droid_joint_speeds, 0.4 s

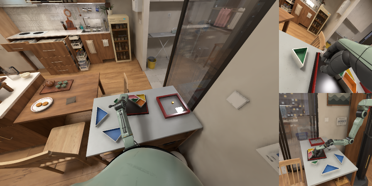R joints -31 16 88 -23 -53 29, 683 298 68, 32 6 -95, 94 13 32, 15, tips 19 39 149, 30 73 150, 8 73 150, -13 49 80. Torso joints 717. Base. Camera 109 16 848, 68 14 -72, 20 -98 0

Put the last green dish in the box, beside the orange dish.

[-0.45, 0.40, -0.58, -0.80, -0.54, 1.15, 0.87, 0.000, 0.000, 0.000, 0.000, 0.000, 0.000, 0.000, 0.000, 0.000, 0.000, 0.000, 0.000, 0.000, 0.000, 0.000, 0.000]
